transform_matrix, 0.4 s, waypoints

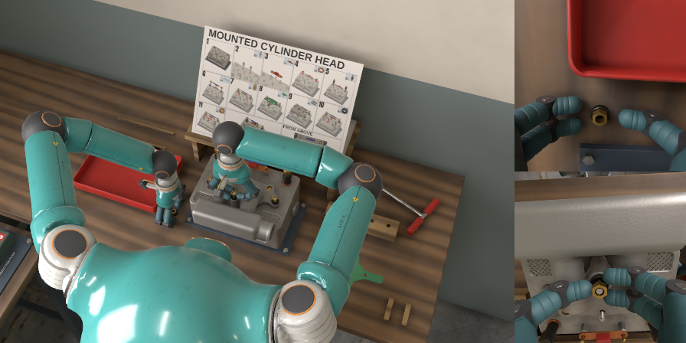R 388 11 190, 1 0 -100, 8 100 0, 10, tips 0 -16 130, 12 11 131, -12 10 131. L 408 199 -1, 0 0 -100, 100 -9 0, 34, tips 0 26 129, 12 -25 130, -12 -24 130. Base. Camera -434 -298 1531, 55 17 -82, 26 -96 -2
right matrix: -0.996 0.084 0.006 0.388 0.084 0.996 0.001 0.011 -0.006 0.002 -1.000 0.190; gripper: 0.010; thumb: 0.000 -0.016 0.130; index: 0.012 0.011 0.131; middle: -0.012 0.010 0.131
left matrix: 0.093 0.996 0.004 0.408 0.996 -0.093 0.002 0.199 0.002 0.003 -1.000 -0.001; gripper: 0.034; thumb: 0.000 0.026 0.129; index: 0.012 -0.025 0.130; middle: -0.012 -0.024 0.130
base: 0.000 0.000 0.000

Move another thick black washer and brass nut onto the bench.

right matrix: -1.000 -0.015 0.004 0.387 -0.015 1.000 0.002 -0.002 -0.004 0.002 -1.000 0.215; gripper: 0.000; thumb: 0.000 -0.012 0.127; index: 0.012 0.007 0.129; middle: -0.012 0.008 0.129
left matrix: 0.095 0.996 -0.004 0.409 0.996 -0.095 0.002 0.197 0.001 -0.004 -1.000 0.053; gripper: 0.020; thumb: 0.000 0.019 0.128; index: 0.012 -0.021 0.128; middle: -0.012 -0.020 0.129
